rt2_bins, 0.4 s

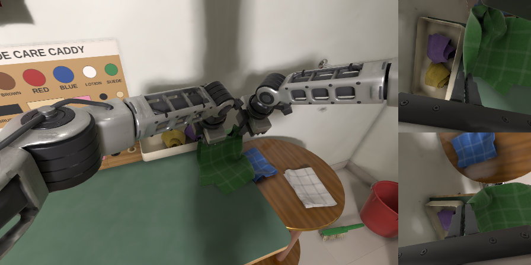R 605 -242 887, 45 7 -89, -88 -14 -46, 4. L 584 -117 887, 46 0 -89, -87 -18 -46, 4. Base. Head -10 37. Camera 126 -15 1265, 79 -14 -60, -17 -98 0

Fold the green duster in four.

0 131 129 119 128 127 128 241 130 128 119 129 126 128 242 128 128 128 128 128
